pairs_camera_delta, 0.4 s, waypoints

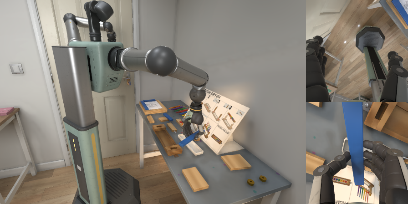R 215 181 838, -1 93 36, -69 -27 68, 23, tips 0 -21 144, 23 20 146, 0 20 147, -23 20 147. L -350 -340 1379, -2 93 36, 80 22 -55, 126, tips 0 76 145, 23 -74 147, 0 -74 147, -23 -74 147. Base. Camera 575, 1 -93 -36

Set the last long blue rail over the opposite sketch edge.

R: position x=-28 y=-52 z=+136 rotation rx=+0.6 ry=-23.0 rz=-8.7 grip=-15 thumb thumb_x=+0 thumb_y=+15 thumb_z=-5 index index_x=+0 index_y=-7 index_z=-2 middle middle_x=+0 middle_y=-8 middle_z=-2 ring ring_x=+0 ring_y=-8 ring_z=-2 | L: position x=+0 y=+0 z=+0 | base forward=+0 left=+0 turn_left=+0.0
